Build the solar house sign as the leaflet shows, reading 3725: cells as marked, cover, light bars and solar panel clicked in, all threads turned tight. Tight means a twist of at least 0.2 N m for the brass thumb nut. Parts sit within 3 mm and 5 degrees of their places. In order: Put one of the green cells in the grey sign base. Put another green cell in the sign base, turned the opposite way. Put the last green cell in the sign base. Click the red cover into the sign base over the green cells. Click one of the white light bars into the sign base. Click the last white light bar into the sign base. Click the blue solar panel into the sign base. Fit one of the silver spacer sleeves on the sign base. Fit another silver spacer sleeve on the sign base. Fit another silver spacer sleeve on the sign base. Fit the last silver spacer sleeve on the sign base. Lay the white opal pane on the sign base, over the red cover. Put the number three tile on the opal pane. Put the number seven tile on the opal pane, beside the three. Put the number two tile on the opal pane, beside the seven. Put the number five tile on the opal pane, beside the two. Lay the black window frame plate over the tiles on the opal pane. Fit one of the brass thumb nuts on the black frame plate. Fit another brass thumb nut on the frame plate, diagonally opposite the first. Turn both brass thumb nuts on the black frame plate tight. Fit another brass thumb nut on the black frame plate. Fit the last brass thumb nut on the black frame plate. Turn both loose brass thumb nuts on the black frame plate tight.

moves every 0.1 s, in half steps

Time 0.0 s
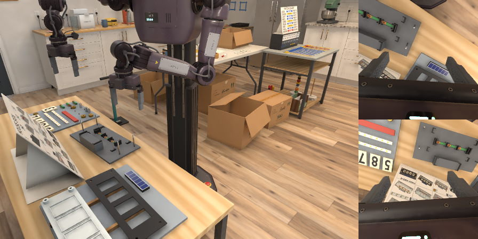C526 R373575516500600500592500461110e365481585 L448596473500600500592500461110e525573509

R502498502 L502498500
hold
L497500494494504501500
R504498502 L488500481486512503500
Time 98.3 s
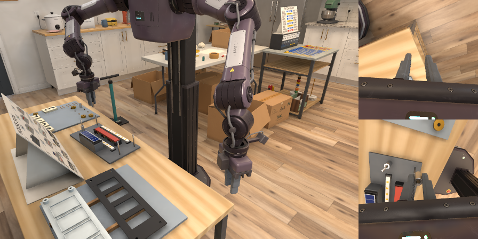C526 R388622538500600500541500591014e360522599 L537626389500600500528500404026e548513450

R518516477498490500500
R509510493498496500500
hold
R500500502
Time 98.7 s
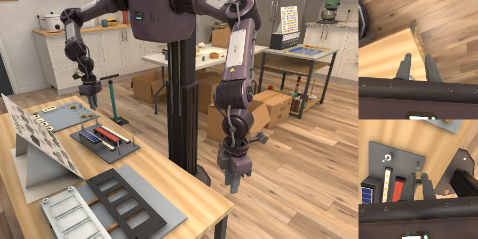C526 R390624535500600500536500593014e360524595 L537626389500600500528500404026e549513451

hold
hold
hold
R500512504
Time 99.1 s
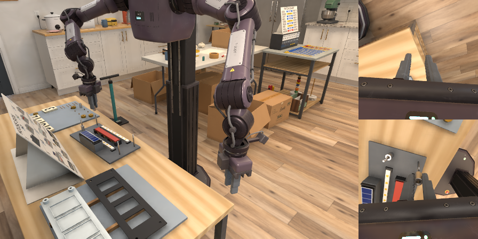C526 R390625534500600500536500593014e360524595 L537626389500600500528500404026e548513450

R500526504
R502526502
R500520502
R500518502
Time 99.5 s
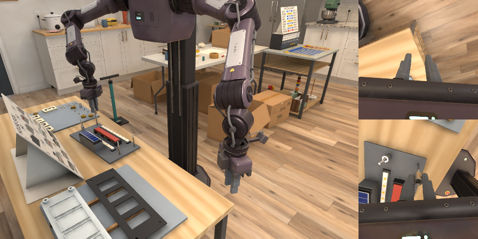C526 R390630534500600500536500593014e361527594 L537626389500600500528500404026e548513450

R500516502
hold
R500502504
hold
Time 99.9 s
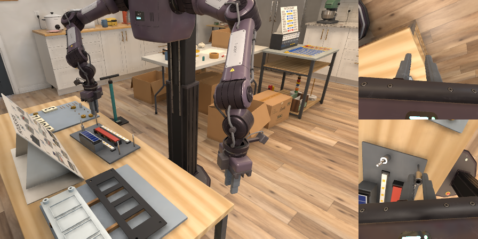C526 R390632534500600500536500593014e361527594 L537626389500600500528500404026e548513450

hold
R500518502
R500540502
R500550502
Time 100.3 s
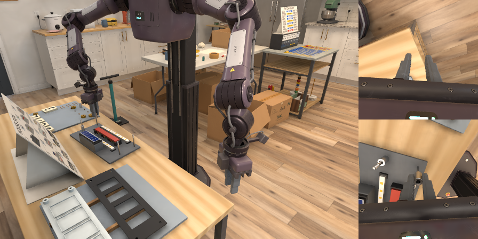C526 R390637534500600500536500593014e362529593 L537626389500600500528500404026e548513450

R500548502
R500540502e506514482
R500530504
R500514502
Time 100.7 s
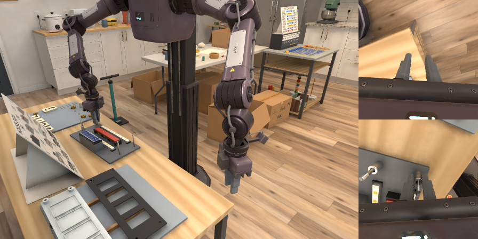C526 R390646534500600500536500593014e363533590 L537626389500600500528500404026e549513451

hold
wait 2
R500500502500500500510
R500500502500500500509
hold
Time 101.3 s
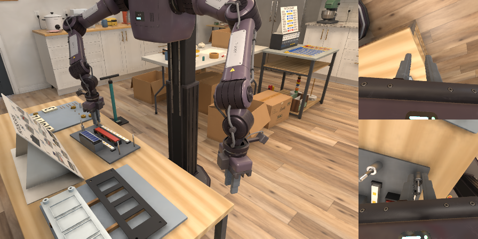C526 R390646534500600500536500593019e364533590 L537626389500600500528500404026e549513451

hold
hold
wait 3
R498480504
R489460507500502500500
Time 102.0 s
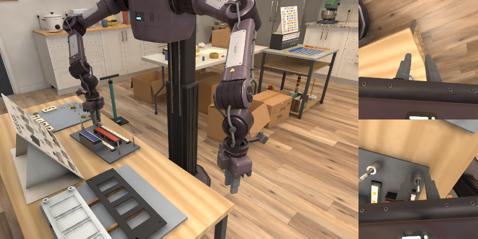C526 R390645535500600500536500593023e363532591 L537626389500600500528500404026e549513451

R456452516500514500500
R423456529500524500500
R402466546500530500500
R393476557500532500503
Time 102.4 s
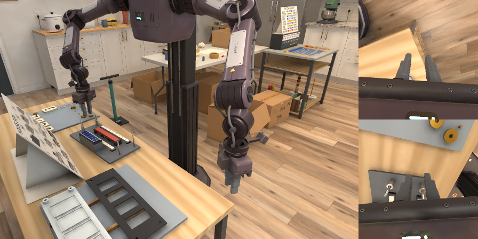C526 R376635540499600500550500586023e361525602 L537626389500600500528500404026e549513451

R395484571500532500500
R406488586500534500500
R425492602500534500500
R442498613500534500500
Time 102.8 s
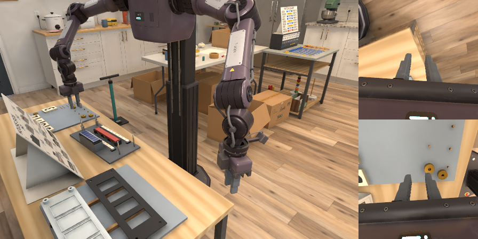C526 R355633559500600501571500571026e363517617 L537626389500600500528500404026e548513451

R459502621498532500500
R474504618498532500500
R483508607500528500500
R491512586500522500500
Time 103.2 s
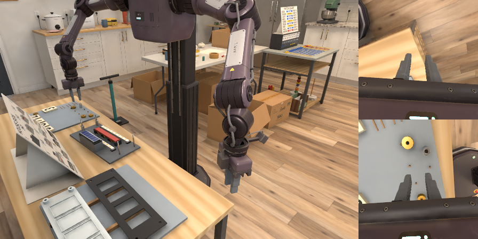C526 R348634584500600500585500552026e368509631 L537626390500600500528500404026e548513450

R495514560500514500500
R497514538500508500500
R498510518500504500500
hold
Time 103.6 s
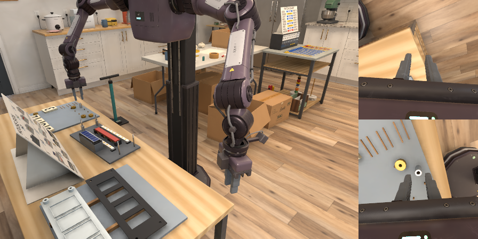C526 R347637593500600500589500545026e370508634 L537626389500600500528500404026e548513450

hold
hold
hold
R500518502
R500538502
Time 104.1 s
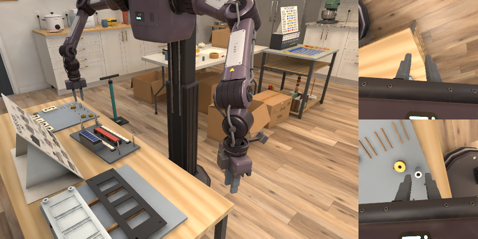C526 R347640593500600500589500545026e369509633 L537626389500600500528500404026e548513450

R502546500
R500538500e488524473
R500522502
hold
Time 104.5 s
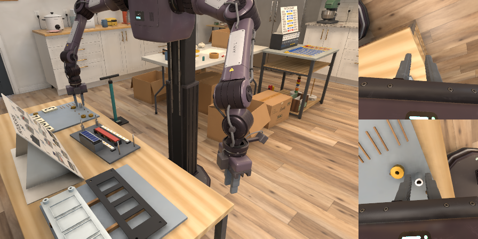C526 R347646593500600500589500545026e367513628 L537626389500600500528500404026e548513450

hold
R502498502500500502474
hold
R500500500500500500500
